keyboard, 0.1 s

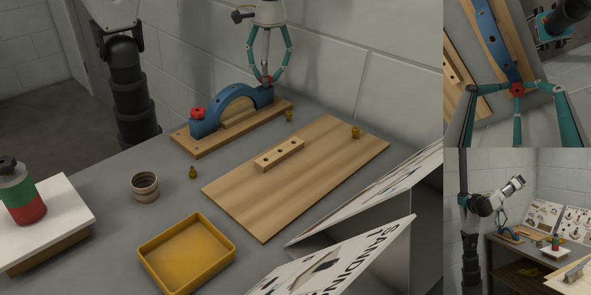R 102 426 832, 0 100 0, 23 0 97, 29, tips 0 -21 199, 19 10 199, -17 11 199. Camera 517, -2 62 79, 100 4 0

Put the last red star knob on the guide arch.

> e6 x15 thumb 0 -9 3 index 13 6 6 middle -9 7 5
